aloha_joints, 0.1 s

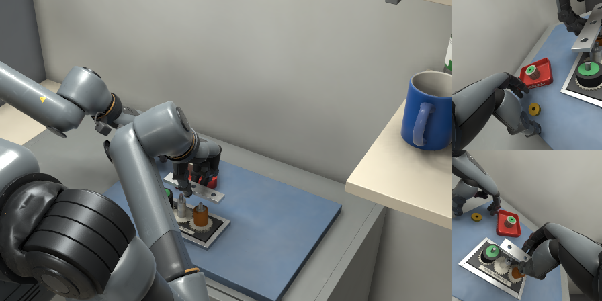R joints 15 22 -32 127 1 -99 45, 505 -118 117, 0 0 -100, 100 -7 0, 19, tips 17 27 123, 25 63 125, 6 63 125, -14 43 56. L joints 84 57 -105 110 44 -33 67, 584 53 63, 0 0 -100, -84 54 0, 69, tips 17 -4 124, 27 -89 125, 6 -89 125, -13 -40 66. Torso joints 634. Camera -315 -601 885, 72 37 -59, 46 -89 1
[1.459, 1.001, -1.838, 1.922, 0.760, -0.581, 1.170, 0.72, 0.017, -0.004, 0.124, 0.027, -0.089, 0.125, 0.006, -0.089, 0.125, -0.013, -0.040, 0.066, 0.261, 0.386, -0.567, 2.222, 0.026, -1.731, 0.793, 0.20, 0.017, 0.027, 0.123, 0.025, 0.063, 0.125, 0.006, 0.063, 0.125, -0.014, 0.043, 0.056, 0.634]

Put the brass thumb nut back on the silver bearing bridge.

[1.453, 0.997, -1.834, 1.918, 0.749, -0.583, 1.177, 0.72, 0.017, -0.003, 0.124, 0.028, -0.089, 0.125, 0.006, -0.090, 0.125, -0.013, -0.040, 0.066, 0.271, 0.359, -0.623, 2.205, -0.010, -1.735, 0.822, 0.05, 0.018, 0.042, 0.119, 0.024, 0.055, 0.122, 0.006, 0.056, 0.121, -0.013, 0.043, 0.056, 0.634]
